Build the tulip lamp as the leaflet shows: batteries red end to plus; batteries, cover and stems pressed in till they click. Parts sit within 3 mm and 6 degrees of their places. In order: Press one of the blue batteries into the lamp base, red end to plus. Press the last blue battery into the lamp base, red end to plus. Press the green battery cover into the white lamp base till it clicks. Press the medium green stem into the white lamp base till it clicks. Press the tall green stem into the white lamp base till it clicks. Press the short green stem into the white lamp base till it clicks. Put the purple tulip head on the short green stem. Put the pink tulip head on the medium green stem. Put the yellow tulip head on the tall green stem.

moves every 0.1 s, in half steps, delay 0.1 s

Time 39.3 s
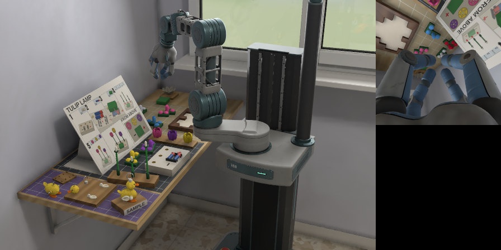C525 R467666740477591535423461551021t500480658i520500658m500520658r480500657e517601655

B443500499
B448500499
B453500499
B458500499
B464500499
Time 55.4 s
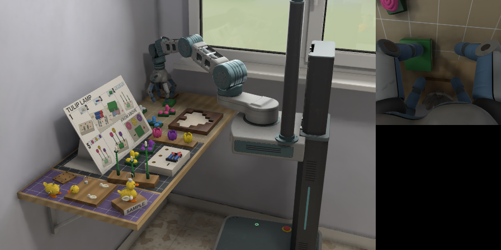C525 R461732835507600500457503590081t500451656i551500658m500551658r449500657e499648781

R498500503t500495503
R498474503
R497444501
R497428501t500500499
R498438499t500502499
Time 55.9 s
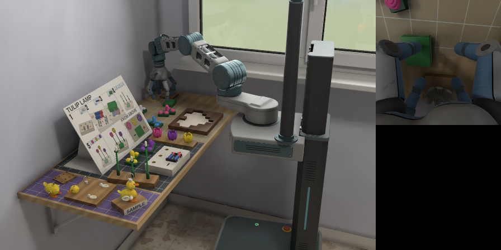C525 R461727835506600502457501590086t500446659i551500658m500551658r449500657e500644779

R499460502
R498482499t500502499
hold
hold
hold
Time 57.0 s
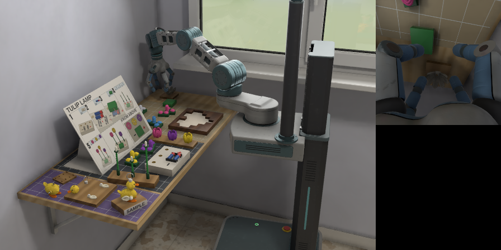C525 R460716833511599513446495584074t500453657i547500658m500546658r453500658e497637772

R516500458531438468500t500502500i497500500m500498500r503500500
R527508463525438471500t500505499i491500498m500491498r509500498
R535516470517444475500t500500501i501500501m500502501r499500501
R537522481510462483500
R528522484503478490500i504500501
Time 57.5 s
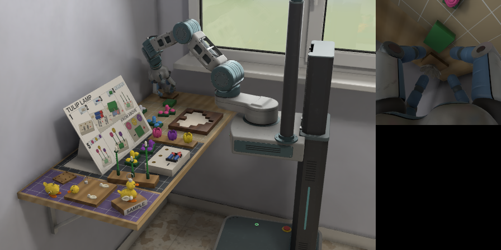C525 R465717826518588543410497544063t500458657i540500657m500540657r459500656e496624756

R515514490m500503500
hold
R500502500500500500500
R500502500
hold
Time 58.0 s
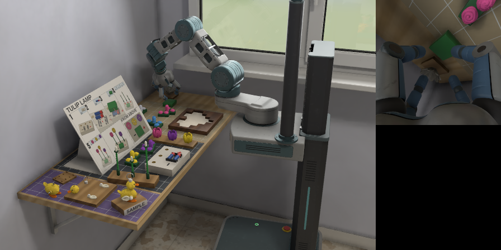C525 R469720824518587547406500535069t500456658i544500658m500544658r456500658e498622755

hold
hold
Rt500499500i495500501m500501500r503500500
Ri496500501
Ri491500498
Ri491500498
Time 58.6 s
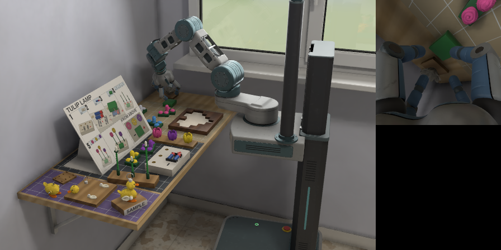C525 R469720824518587547406500535071t500455658i541500658m500545658r458500658e498622755

Ri491500498
Ri491500497
Ri491500497
Ri491500497
Ri491500497
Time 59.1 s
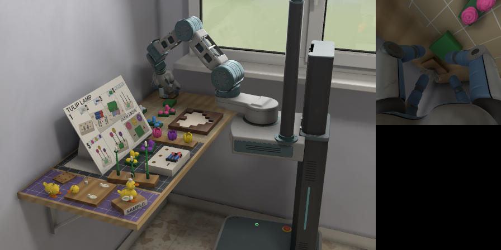C525 R469720824518587547406500535071t500455658i528500654m500545658r459500658e498622755

Ri491500496
Ri492500496
Ri492500496
Ri492500496
R501510503i482500488
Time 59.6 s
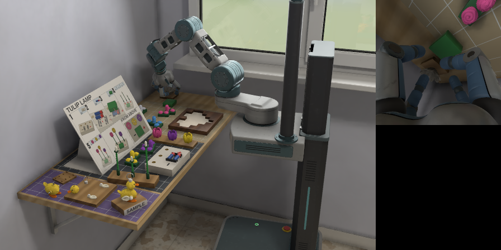C525 R469720824518587547406500535071t500455658i515500649m500545658r459500658e498622755

R502528504i483500488
R503548507i483500487
R504560509i485500486
R504556509i486500485
R505544508i487500484
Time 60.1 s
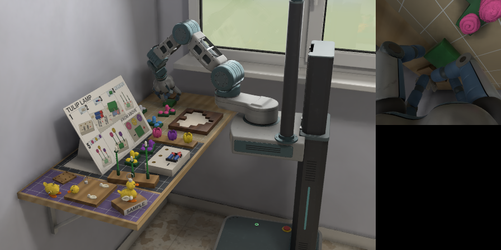C525 R469730825518587547406500535071t500455658i493500633m500545658r459500658e495626758

R502526504i489500484
R501510503i490500483
Ri492500483
R500500500i495500486
Ri498500489
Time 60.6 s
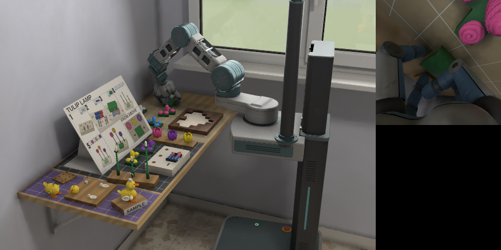C525 R470735826518587547406500535071t500455658i477500607m500545658r459500658e493630760

Rt500512500i499500492m500488500
hold
Ri500500497m500489500
hold
Rt500504499m500493499
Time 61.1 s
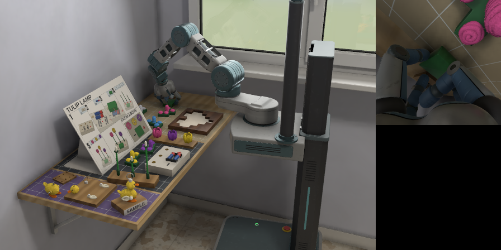C525 R470735826518587547406500535052t500465658i476500599m500536658r459500658e493630760

Rt500506498m500490498
Rt500508498m500488498
Rt500509497m500486496
R500500500500502500500t500510497m500484495
Rt500511496m500483494
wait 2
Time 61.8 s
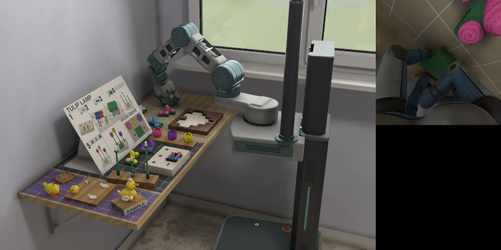C525 R470735826518587547407500536050t500466658i476500599m500535659r459500658e493630760

R500486500
R499472497
R498456480500496500500
R495444457497492501500
R489432433493480500500
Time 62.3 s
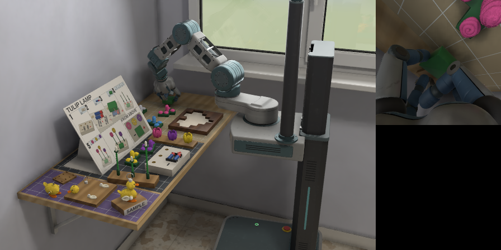C525 R469727822516587547406500533049t500467658i476500599m500535659r459500658e496623756

R486424415488464500500
R486424400486446501500
R484430395483430501500
R480438390486420501500
R476448385488418500500
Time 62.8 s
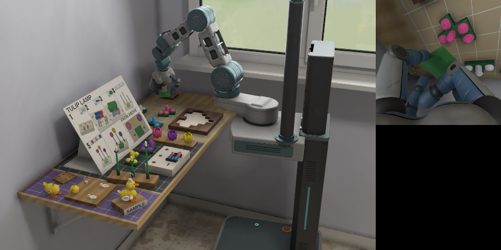C525 R465710799496591540401500490049t500467658i476500599m500535659r459500658e511608743

R470458379493416500500
R467466377498416499500
R464474378504414500500
R461480378507414500500
R460486377510416499500
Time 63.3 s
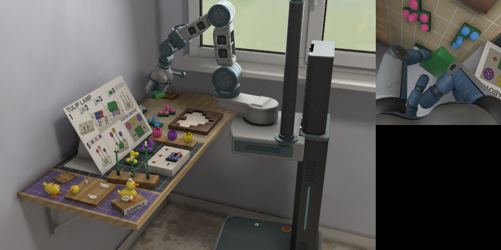C525 R456700764469592525441502419049t500467658i476500599m500535659r459500658e533601729

R458488376513416501500
R458492376518416501500
R457492378521416501500
R457492378522416499500
R454490379523416500500
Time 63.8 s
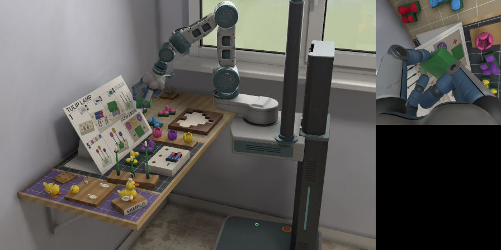C525 R444697731455589510514518403049t500467658i476500599m500535659r459500658e534601725

R456490380526416499500
R456490380526416499500
R456488380524418498500
R457486383523424500500
R462488393519442500500
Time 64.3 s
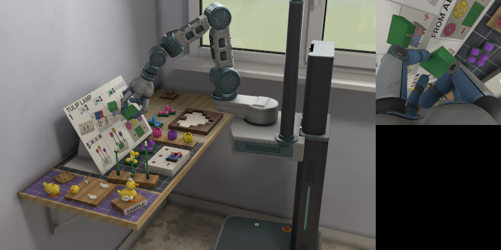C525 R434695703454589497570535438049t500467658i476500599m500535659r459500658e527602720

R469490409512464500500
R476492432504482500500
R483496455500492500500
R493498477
hold
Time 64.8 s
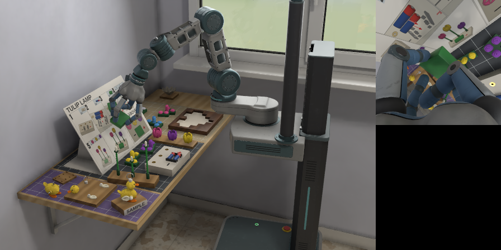C525 R427693683456589492583538460049t500467658i476500599m500535659r459500658e517603711

R500500500
hold
hold
hold
R502498501
R501498503
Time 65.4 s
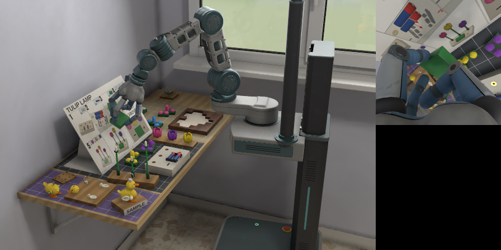C525 R427693683455589492583538460049t500467658i476500599m500535659r459500658e517603711

hold
hold
hold
B497500500
B487500500
B474500500
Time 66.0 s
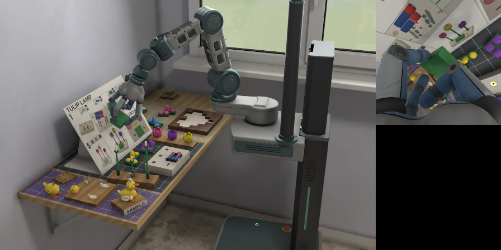C525 R428693683455589492583538460049t500467658i476500599m500535659r459500658e518603711

B461500500
B450500500
R503498499502500501500 B443500500
R503498499 B440500500
B440500500
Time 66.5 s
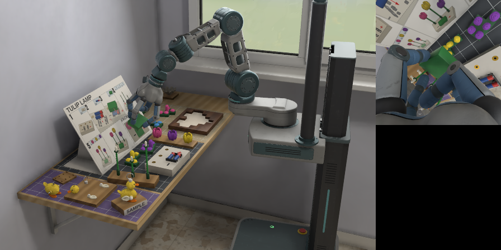C525 R449693677455589493583538460049t500467658i476500599m500535659r459500658e539603705

B442500500
B449500500
B459500500
B471500500
B484500499
